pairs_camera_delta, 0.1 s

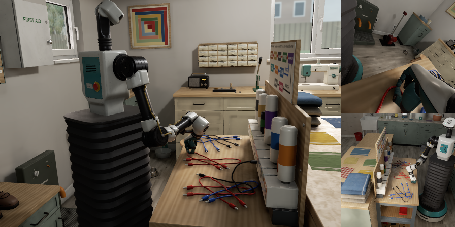R 112 234 1652, 3 98 22, -42 -18 89, 0, tips 18 36 107, 19 50 108, 7 44 66, -10 40 59, -21 39 53. Base. Camera 593, -4 -97 -22

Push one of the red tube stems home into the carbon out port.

position x=+0 y=+0 z=+0 rotation rx=-0.1 ry=+0.0 rz=+0.0 grip=+1 thumb thumb_x=+4 thumb_y=+27 thumb_z=-21 index index_x=+7 index_y=-25 index_z=-23 middle middle_x=+0 middle_y=+0 middle_z=-2 ring ring_x=+0 ring_y=+1 ring_z=-1 little little_x=+0 little_y=+1 little_z=-2 | base forward=+0 left=+0 turn_left=+0.0
